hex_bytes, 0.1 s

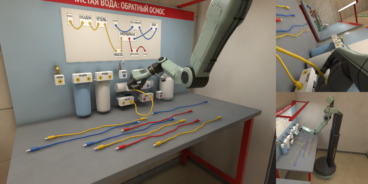R -40 243 1061, -46 82 34, -83 -26 -49, 2, tips 23 40 129, 24 68 131, 8 54 76, -13 52 67. Base. Camera 396, 0 24 97, 100 1 0

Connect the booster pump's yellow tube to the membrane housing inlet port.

7F67FB801800800800FFF80781A7F380D7E67ED800800800800800800800800800
